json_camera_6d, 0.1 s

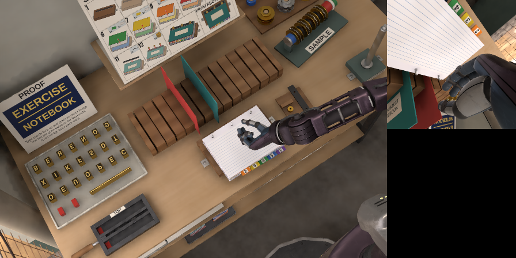R 142 -6 1348, -68 -49 54, -23 85 48, 14, tips 12 26 105, 20 52 105, 5 52 105, -8 34 55, -18 32 50. Base. Camera 1413, -9 -38 -92
{"arm": {"position": [0.142, -0.006, 1.348], "rotation": [0.694, -0.204, 0.691, -0.230, 0.846, 0.481], "gripper": 0.014, "thumb": [0.012, 0.026, 0.105], "index": [0.020, 0.052, 0.105], "middle": [0.005, 0.052, 0.105], "ring": [-0.008, 0.034, 0.055], "little": [-0.018, 0.032, 0.050]}, "base": [0.000, 0.000, 0.000]}

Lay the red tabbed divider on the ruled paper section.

{"arm": {"position": [0.116, -0.021, 1.345], "rotation": [0.719, -0.013, 0.695, -0.335, 0.870, 0.363], "gripper": 0.014, "thumb": [0.012, 0.026, 0.105], "index": [0.020, 0.053, 0.105], "middle": [0.005, 0.052, 0.105], "ring": [-0.008, 0.034, 0.054], "little": [-0.017, 0.032, 0.049]}, "base": [0.000, 0.000, 0.000]}
